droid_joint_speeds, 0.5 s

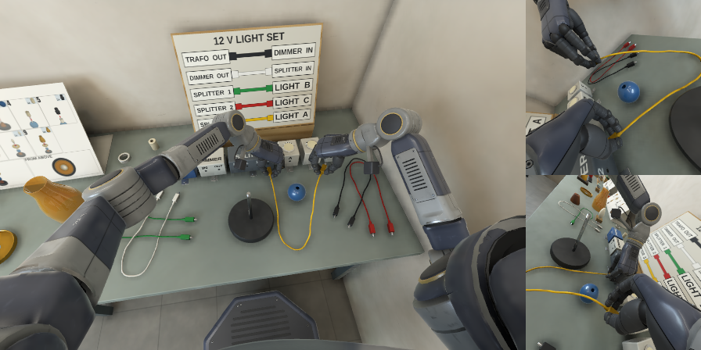R joints 67 40 -66 95 67 -85 -49, 460 -236 130, 0 0 -100, 50 87 0, 7, tips 16 35 124, 24 56 125, 6 58 126, -10 43 56, -22 42 51. L joints -3 60 -71 39 92 -60 -69, 530 -97 42, 1 1 -100, 10 99 1, 6, tips 15 -35 125, 24 -55 126, 7 -57 126, -10 -43 56, -22 -41 51. Torso joints 619. Base. Camera 104 -11 688, 54 -8 -84, -14 -99 0

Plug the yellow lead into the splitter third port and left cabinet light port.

[0.00, 0.00, 0.00, 0.00, 0.00, 0.00, 0.00, 1.00, 0.000, 0.000, 0.000, 0.000, 0.000, 0.000, 0.000, 0.000, 0.000, 0.000, 0.000, 0.000, 0.000, 0.000, 0.000, -0.07, 0.04, 0.05, -0.16, 0.05, -0.06, -0.16, 1.00, 0.000, -0.003, -0.002, 0.000, 0.000, 0.000, 0.001, 0.002, 0.000, 0.000, 0.000, 0.000, 0.000, 0.000, 0.000, 0.000, 0.000, 0.000, 0.000]
